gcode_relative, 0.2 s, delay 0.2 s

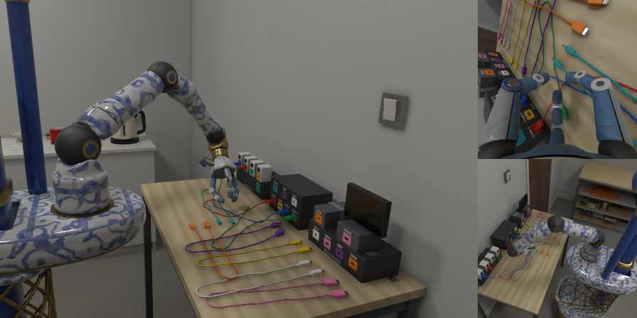R 517 75 68, -6 -72 -69, 6 69 -72, 30, tips 0 -23 147, 20 11 146, -20 12 146. Base. Camera 59 -1051 547, 38 88 -27, 92 -39 4

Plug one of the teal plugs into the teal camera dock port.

G91 G1 X-0.1 Y0.1 Z-1.0 A0.5 B0.2 C-0.3 S29.9
